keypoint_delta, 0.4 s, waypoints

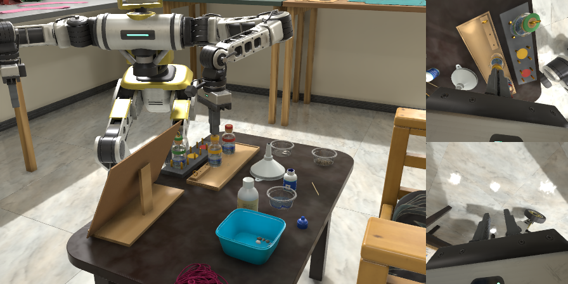R -613 413 1292, -1 100 0, -45 0 90, 30. L 0 465 1176, 0 100 0, -49 0 87, 2. Base. Camera 586, 0 39 92, 100 1 0

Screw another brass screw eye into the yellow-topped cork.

L500503500507500498493500502 B500500500
